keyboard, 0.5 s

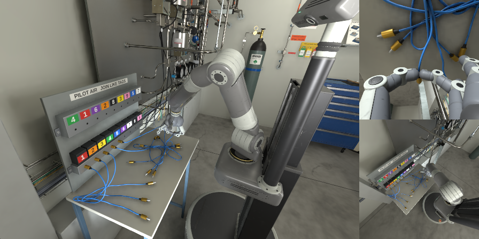R -9 572 920, -4 97 23, -95 -11 29, 0, tips 0 -12 159, 30 95 176, 0 10 161, -30 99 175. Camera 1353, 3 45 89, 100 -6 0

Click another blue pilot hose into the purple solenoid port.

> d3 f32 w4 i3 e5 j2
